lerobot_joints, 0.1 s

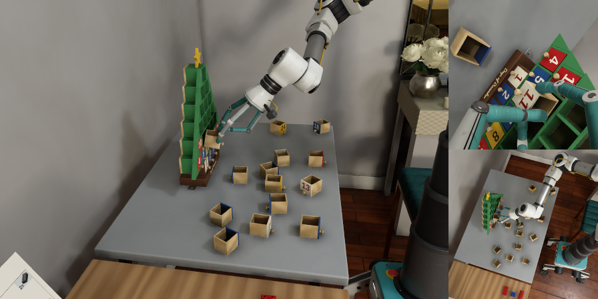R joints 62 33 -102 100 15 -63 91, 664 -56 143, 66 5 -75, 75 6 66, 44, tips 0 30 179, 26 12 201, -24 12 202. Torso joints 523. Camera 515 976 653, 12 -88 -47, -99 -12 -5
{"j1.pos": 61.5, "j2.pos": 32.6, "j3.pos": -102.4, "j4.pos": 100.3, "j5.pos": 14.5, "j6.pos": -62.6, "j7.pos": 90.9, "grip.pos": 25, "thumb_x.pos": 0.0, "thumb_y.pos": 29.7, "thumb_z.pos": 179.4, "index_x.pos": 25.9, "index_y.pos": 11.9, "index_z.pos": 201.1, "middle_x.pos": -24.3, "middle_y.pos": 12.3, "middle_z.pos": 201.5, "t1.pos": 522.8}

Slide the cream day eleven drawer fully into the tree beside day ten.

{"j1.pos": 63.1, "j2.pos": 30.4, "j3.pos": -101.0, "j4.pos": 98.3, "j5.pos": 21.2, "j6.pos": -64.8, "j7.pos": 89.8, "grip.pos": 17, "thumb_x.pos": 0.0, "thumb_y.pos": 29.4, "thumb_z.pos": 179.6, "index_x.pos": 17.4, "index_y.pos": 10.6, "index_z.pos": 199.6, "middle_x.pos": -15.7, "middle_y.pos": 10.7, "middle_z.pos": 200.0, "t1.pos": 522.8}
